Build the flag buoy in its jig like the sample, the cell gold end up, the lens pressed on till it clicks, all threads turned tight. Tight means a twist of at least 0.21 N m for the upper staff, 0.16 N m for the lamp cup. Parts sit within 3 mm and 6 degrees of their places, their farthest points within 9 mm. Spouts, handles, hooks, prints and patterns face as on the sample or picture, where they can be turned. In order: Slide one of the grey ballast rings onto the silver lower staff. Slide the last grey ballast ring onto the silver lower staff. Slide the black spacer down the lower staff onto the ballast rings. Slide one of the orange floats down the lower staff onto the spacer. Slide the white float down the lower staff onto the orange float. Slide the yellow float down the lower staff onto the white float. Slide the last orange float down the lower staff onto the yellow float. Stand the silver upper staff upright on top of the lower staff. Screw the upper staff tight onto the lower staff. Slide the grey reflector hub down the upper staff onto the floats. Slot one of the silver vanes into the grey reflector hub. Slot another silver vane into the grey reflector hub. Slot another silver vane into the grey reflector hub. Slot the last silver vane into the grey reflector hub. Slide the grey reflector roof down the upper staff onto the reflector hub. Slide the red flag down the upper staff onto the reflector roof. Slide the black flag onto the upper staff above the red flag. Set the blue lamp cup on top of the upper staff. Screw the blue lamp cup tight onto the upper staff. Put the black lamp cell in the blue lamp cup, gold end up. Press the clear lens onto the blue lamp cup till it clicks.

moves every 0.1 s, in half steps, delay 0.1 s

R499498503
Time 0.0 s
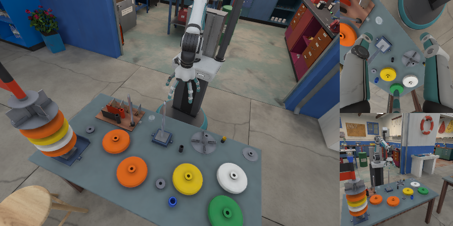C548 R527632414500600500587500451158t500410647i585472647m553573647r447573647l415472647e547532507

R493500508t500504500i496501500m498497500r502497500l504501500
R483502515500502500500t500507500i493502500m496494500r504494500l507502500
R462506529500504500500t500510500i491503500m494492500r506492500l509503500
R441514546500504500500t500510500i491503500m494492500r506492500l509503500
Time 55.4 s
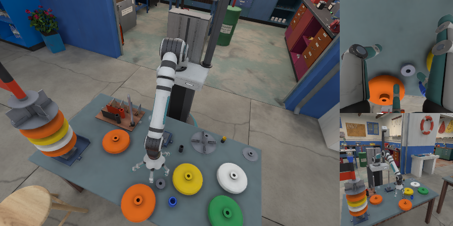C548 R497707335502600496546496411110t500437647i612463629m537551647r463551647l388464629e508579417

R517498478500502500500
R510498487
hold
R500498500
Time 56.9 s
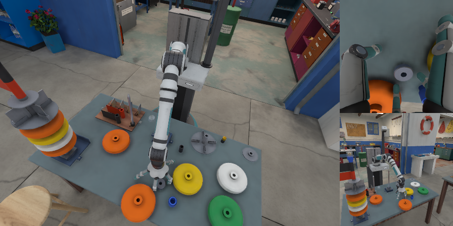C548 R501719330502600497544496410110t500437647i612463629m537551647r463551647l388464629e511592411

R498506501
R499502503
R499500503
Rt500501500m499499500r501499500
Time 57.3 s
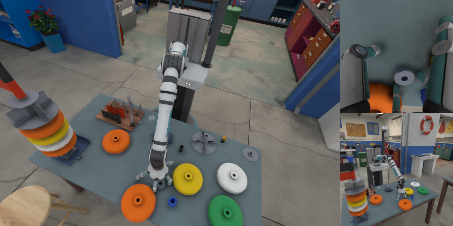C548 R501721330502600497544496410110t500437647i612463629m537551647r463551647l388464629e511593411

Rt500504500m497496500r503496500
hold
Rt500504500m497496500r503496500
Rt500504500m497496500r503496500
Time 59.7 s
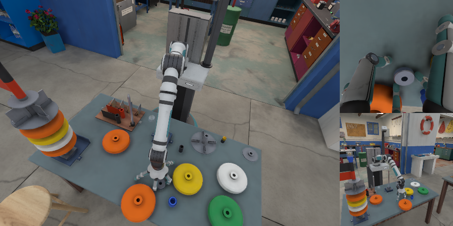C548 R501721330502600497544496410078t500471647i612463629m533546647r467545647l388464629e511593411

Rt500505500
Rt500505500
Rt500505500
Rt500505500
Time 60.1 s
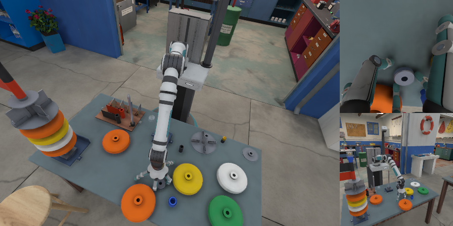C548 R501721330502600497544496410074t500478647i612463629m533546647r467545647l388464629e511593411

Rt500505500
Rt500505500
Rt500505500
Rt500505500
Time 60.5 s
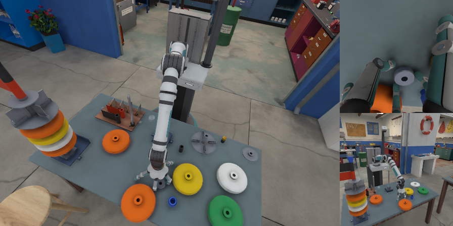C548 R501721330502600497544496410070t500484647i612463629m533546647r467545647l388464629e511593411

Rt500506500
Rt500506500
Rt500506500
Rt500506500
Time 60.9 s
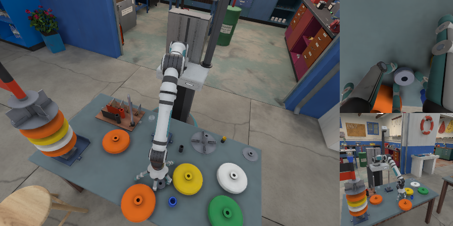C548 R501721330502600497544496410064t500492647i612463629m533546647r467545647l388464629e511593411

Rt500502498i499500501m498498500r502498500l501500501
Rt500504496i495502504m496495499r504495499l503501503
Rt500504495i494502505m495494499r505494499l506502505
Rt500503497i494502505l506502505
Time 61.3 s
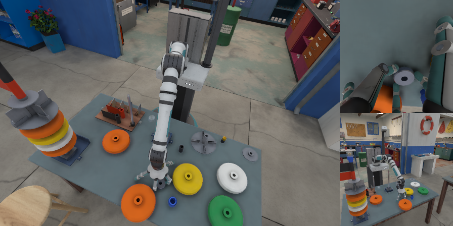C548 R501721330502600497544496410057t500497643i608465633m532543646r468542647l390464632e511593411

Rt500503499i494502505m495495499r505495499l506502505
Ri494502505l506502505
Ri494502504l506502504
Ri494502504l506502504
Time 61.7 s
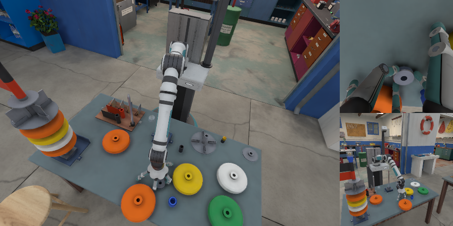C548 R501721330502600497544496410055t500498644i603467638m532542646r468541646l397467637e511593411

Ri493502504l506502504
Ri493502504l507502504
Rt500504497i494502503m494495499r506495499l507502504
R499500503496500500500t500509493m491490498r510490497
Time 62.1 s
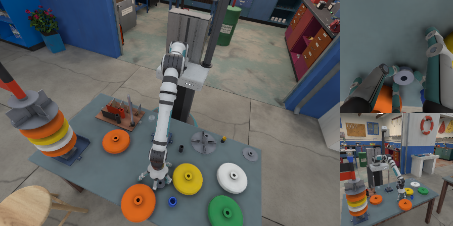C548 R501721330502600497544496410055t500498643i594470643m532542646r468541646l406469642e511593411

R499500503492500497500t500512492i497501501m489488498r511488497l504501502
R499502503489500494500i498501501m488488497r512487496
R499502503489500494500i498501501l503501501
R499502503490500496500r513487497
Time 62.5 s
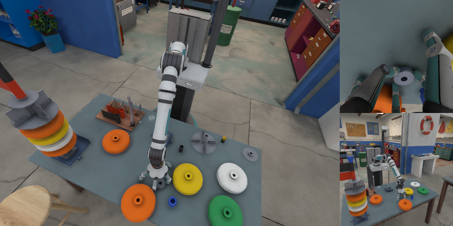C548 R501722330505599490544489411053t500502641i591471644m532540646r468540646l409470644e510591412

R499502503492500497500t500508494m487490497r514488496
Rt500508495
R499500503
R501490502497500499500t500507495i498500501m486490497r515488496l502501501
